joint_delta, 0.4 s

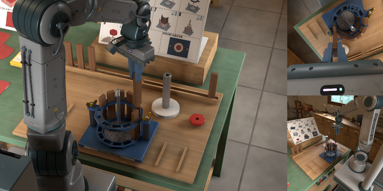R joints -17 1 -33 119 0 60 7, 410 -100 311, 1 -1 -100, 39 92 0, 11. Torso joints 545. Base. Camera -614 -482 1186, 71 25 -66, 33 -94 1

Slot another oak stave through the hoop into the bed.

R498462521596479439753489 B500500500
